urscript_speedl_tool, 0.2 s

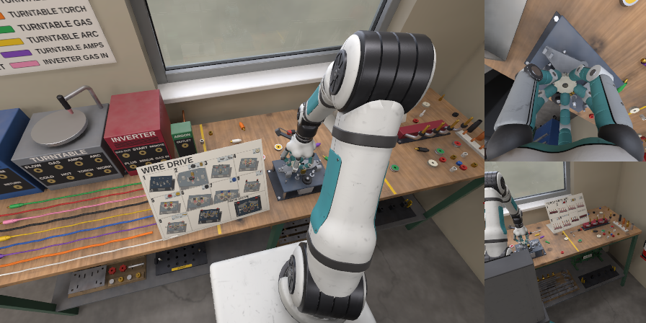R 213 727 543, 0 100 0, 100 0 1, 31, tips 0 -24 146, 23 -8 146, 14 19 146, -14 18 146, -22 -7 146. Base. Camera 1702, 0 80 60, 100 0 0

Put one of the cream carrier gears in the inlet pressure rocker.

speedl(in_tool([-0.001, 0.000, 0.020, 0.00, 0.00, 0.00]), a=5)
rq_move(228)
set_thumb([0.000, 0.000, 0.000])
set_index([0.000, 0.000, 0.000])
set_middle([0.000, 0.000, 0.000])
set_ring([0.000, 0.000, 0.000])
set_little([0.000, 0.000, 0.000])
set_base([0.000, 0.000, 0.00])
